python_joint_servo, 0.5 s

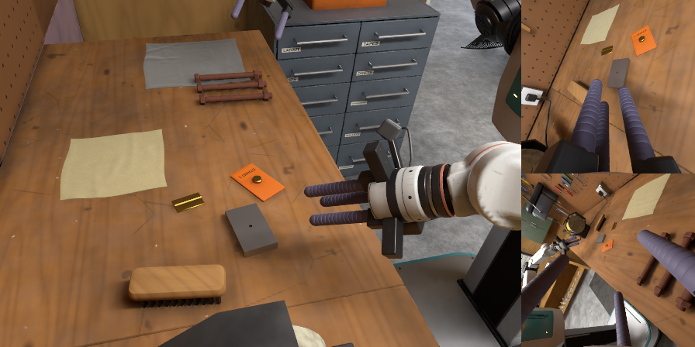R joints 152 25 -35 95 98 -104 85, 599 -412 195, 44 84 -32, 87 -49 -9, 116. L joints 132 66 47 123 75 26 -11, 644 160 133, 64 -55 -54, -77 -51 -39, 31. Torso joints 699. Camera 836 569 569, -19 -74 -65, -97 22 2
right.servo_j([2.651, 0.438, -0.604, 1.658, 1.709, -1.812, 1.475])
right.gripper.move(0.116)
left.servo_j([2.310, 1.143, 0.822, 2.147, 1.314, 0.456, -0.185])
left.gripper.move(0.031)
torso.move(0.699)

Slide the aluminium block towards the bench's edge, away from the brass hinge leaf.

right.servo_j([2.654, 0.438, -0.605, 1.660, 1.708, -1.813, 1.475])
left.servo_j([2.112, 0.948, 0.907, 2.052, 0.928, 0.444, 0.210])
